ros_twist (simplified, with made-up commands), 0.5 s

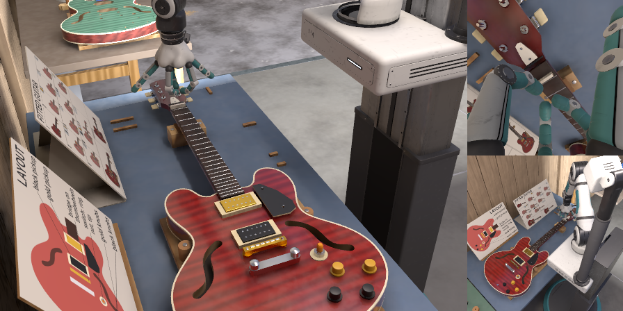R 423 -323 124, 0 0 -100, 1 100 0, 19, tips 0 -19 133, 110 -35 132, 10 14 133, -10 14 133, -113 -37 129. Base. Camera 742 967 802, -29 -78 -56, -93 37 -3

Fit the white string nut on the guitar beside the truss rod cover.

twist: {linear: {x: 0.004, y: 0.001, z: -0.013}, angular: {x: 0.00, y: 0.00, z: 0.04}}
gripper: {position: 0.020}
thumb: {thumb_x: 0.000, thumb_y: 0.000, thumb_z: 0.000}
index: {index_x: 0.000, index_y: 0.000, index_z: 0.000}
middle: {middle_x: 0.000, middle_y: 0.000, middle_z: 0.000}
ring: {ring_x: 0.000, ring_y: 0.000, ring_z: 0.000}
little: {little_x: 0.000, little_y: 0.000, little_z: 0.000}
cmd_vel: {linear: {x: 0.000, y: 0.000}, angular: {z: 0.000}}
